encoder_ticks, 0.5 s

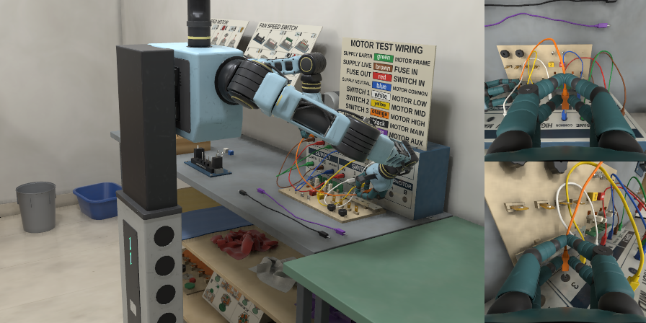R joints 56 42 -76 67 118 -55 -87, 547 -142 859, 7 71 -70, -2 70 71, 0, tips 18 -3 131, 19 7 132, -19 11 131, -19 -11 130. L joints 80 22 -78 94 81 -99 -20, 463 36 1018, 0 0 -100, 2 100 0, 0, tips 19 4 131, 19 -6 132, -19 -10 131, -19 11 131. Torso joints 747. Base. Camera -654 -1403 1437, 50 82 -27, 86 -51 1
2686,2522,1184,2814,3392,1417,1064,0,18,-3,131,19,7,132,-19,11,131,-19,-11,130,2960,2293,1164,3116,2971,920,1816,0,19,4,131,19,-6,132,-19,-10,131,-19,11,131,747,0,0,2048

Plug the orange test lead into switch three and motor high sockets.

2687,2516,1183,2807,3387,1421,1066,0,18,24,113,19,-32,101,-19,-26,104,-19,26,105,2959,2293,1164,3114,2971,921,1814,0,19,-23,113,19,33,101,-19,26,105,-19,-26,105,747,0,0,2048
